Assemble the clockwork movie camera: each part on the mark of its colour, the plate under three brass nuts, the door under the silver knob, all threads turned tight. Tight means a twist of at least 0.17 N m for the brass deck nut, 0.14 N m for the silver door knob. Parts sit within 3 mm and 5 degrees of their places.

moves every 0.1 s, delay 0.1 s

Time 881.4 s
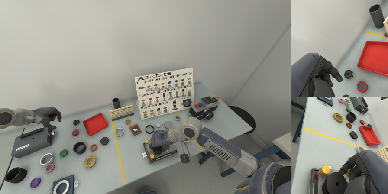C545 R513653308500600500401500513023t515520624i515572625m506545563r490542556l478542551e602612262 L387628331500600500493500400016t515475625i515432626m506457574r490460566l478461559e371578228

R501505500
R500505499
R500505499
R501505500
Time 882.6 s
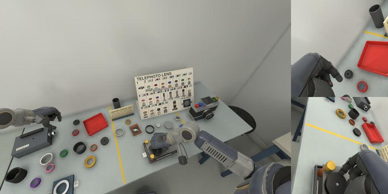C545 R513659308500600501401500513023t515520624i515572625m506545563r490542556l478542551e601613261 L386628331500600500493500400016t515475625i515432626m506457574r490460566l478461559e371578228

hold
Rt500511498i501489498
Rt500503500i500497500
Rt500499500i500501500
Rt500498500i500503500
Rt500497500i500504500
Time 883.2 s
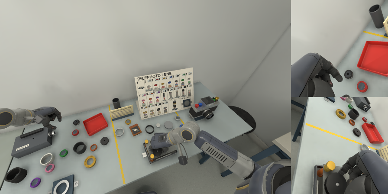C545 R513659309500600501401500513026t515518624i515574625m506545563r490542556l478542551e601613261 L386628331500600500493500400016t515475625i515432626m506457574r490460566l478461559e371579228

Rt500495500i500506500m500500501r500500501l500500501
Rt500494500i500507500m500499505r500500503
Rt500494500i500507500m500499506r500499503l501498505
Rt500495500m500500506r500498507l500499503
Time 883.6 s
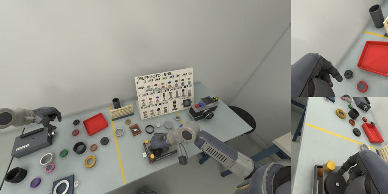C545 R513659309500600501401500513034t515513624i515580625m506544567r490542559l478541553e601613261 L387628331500600500493500400016t515475625i515432626m506457574r490460566l478461559e371579228

Ri500504500m500500506
Rm500500505r500500504l501498503
Rm500500504r500500502l501498503
R500498499r500500502l501499504
